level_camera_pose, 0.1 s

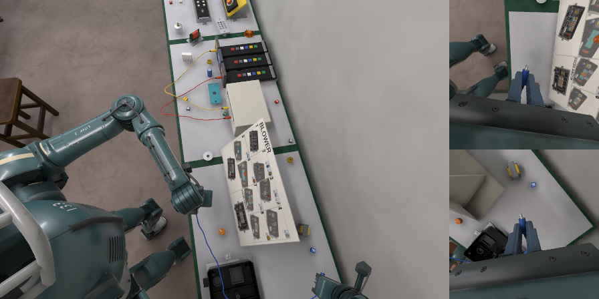R 309 712 -135, 5 99 13, 93 0 -37, 10. L -69 729 102, 1 99 14, 100 -1 -3, 10. Base. Camera 948, 3 94 35, 100 -3 0
R577678216505599513593500463010 L483682276501599514600499497010 B500500500

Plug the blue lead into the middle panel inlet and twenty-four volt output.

R576671214506599513592500461000 L482676277502599514599499490000
